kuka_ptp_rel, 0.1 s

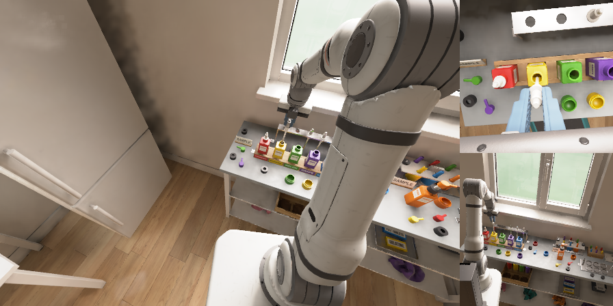R joints 0 19 109 -4 43 17, 575 -13 246, 16 -5 -99, -25 -97 0, 13. Torso joints 526. Base. Camera -2 159 750, 61 7 -79, 12 -99 0

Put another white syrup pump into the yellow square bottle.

PTP_REL {A1 0.04, A2 1.27, A3 0.89, A4 -0.18, A5 -2.15, A6 0.19}
GRIP(8.9)
